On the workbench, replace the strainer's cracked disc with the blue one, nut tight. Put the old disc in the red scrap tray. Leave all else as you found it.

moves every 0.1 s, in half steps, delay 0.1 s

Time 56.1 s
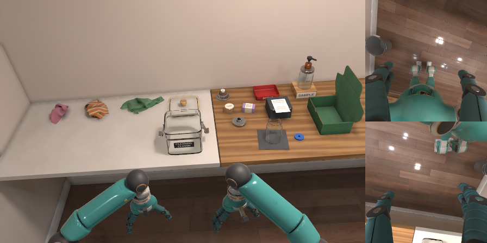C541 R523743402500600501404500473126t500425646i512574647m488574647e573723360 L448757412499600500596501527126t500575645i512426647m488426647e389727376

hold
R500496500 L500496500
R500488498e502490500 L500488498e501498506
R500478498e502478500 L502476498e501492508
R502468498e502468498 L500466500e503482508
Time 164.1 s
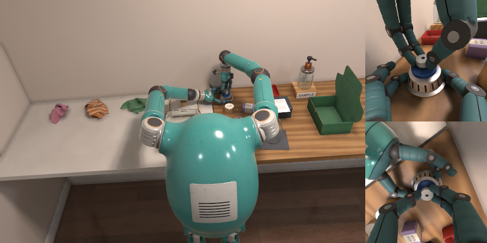C541 R540789651500600500566500575016t500483644i512514645m488517646e575726586 L540800649592532524520514403078t500540646i512431647m488459646e447741585

R502500502502610500500e500490502
R502500502500608498500
R502500502500608498500
R500500502502608500500t500512495i500493498m500490497
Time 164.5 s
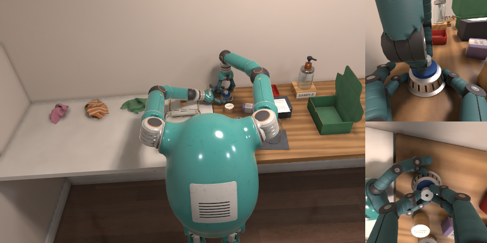C541 R541789652500600499600500502016t500483644i512514645m488517646e575725586 L540800649592532524520513403078t500541646i512431647m488460646e447741585

R501500504502610500500t500509496i500495498m500492497
R500500502500602500500e494492501
R500500502500564498500m500491497 L498512498
Rt500509497i500494498
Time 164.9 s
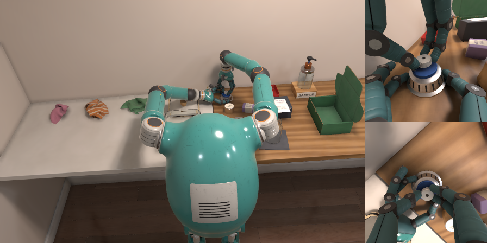C541 R541789652500600500579500439016t500483644i512515646m488518646e574724586 L540800649592532524521513403078t500541646i512431647m488460646e447741585

R500500502500504500500
hold
Rt500507498i500495499m500493498
R498500500500498500500t500502499i500498499m500497499
R500500500500496500500t500499500i500501500m500501500
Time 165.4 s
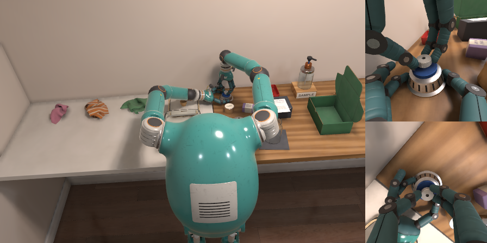C541 R541789652500600500578500437017t500483645i512515646m488518647e574724586 L540800649592532524521513403078t500541646i512431647m488460646e447741585

R500500502500494500500t500498500i500502500m500502500
R498500502500488500500t500497500i500503500m500503500
R498500500500468500500
R500502500500446500500
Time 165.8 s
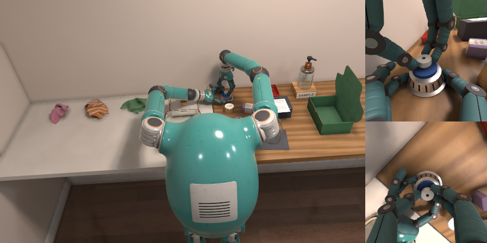C541 R541789652500600500583500444023t500480645i512518646m488521647e574724586 L540800649592532524521513403078t500541646i512431647m488460646e447741585

R502502500498422500500
R500502498498402500500t500499500i500503500m500501500
R500500500498392502500t500498500e504500499
R500500500498392502500t500498501
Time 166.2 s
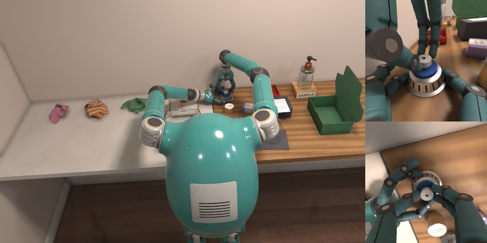C541 R541789651500600500600500505025t500479645i512520646m488522647e575725586 L540800649592532524521513403078t500541646i512431647m488460646e447741585

R500500500500392500500
R500502500500390500500i500501501
R502502500498390500500t500499500i500501500e502500500
R502502500498390500500i500501500
